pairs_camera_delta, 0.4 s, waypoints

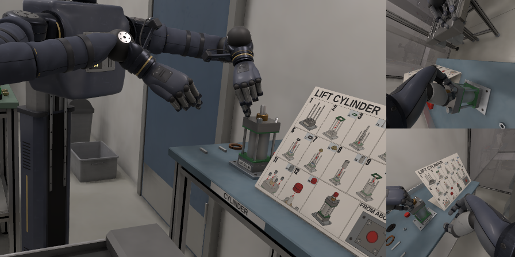R -4 -62 1075, 41 58 70, 73 24 -64, 11, tips 15 28 124, 15 65 125, 6 43 74, -10 40 66, -21 39 59. L 152 -48 1224, 25 95 21, 16 -25 95, 1, tips 14 -36 124, 17 -58 125, 6 -44 68, -9 -40 59, -21 -40 54. Base. Camera 427, 9 -96 -26

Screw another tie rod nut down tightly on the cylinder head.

R: position x=+0 y=+0 z=+0 grip=+1 thumb thumb_x=+0 thumb_y=+0 thumb_z=+0 index index_x=+0 index_y=+0 index_z=+0 middle middle_x=+0 middle_y=+0 middle_z=+0 little little_x=-1 little_y=+0 little_z=+0 | L: position x=+0 y=+0 z=+0 rotation rx=-4.1 ry=+39.9 rz=+11.0 grip=-1 thumb thumb_x=+4 thumb_y=-17 thumb_z=-6 index index_x=+2 index_y=+14 index_z=-5 middle middle_x=+0 middle_y=+0 middle_z=-4 ring ring_x=-1 ring_y=-1 ring_z=-2 little little_x=+0 little_y=-1 little_z=-2 | base forward=+0 left=+0 turn_left=+0.0
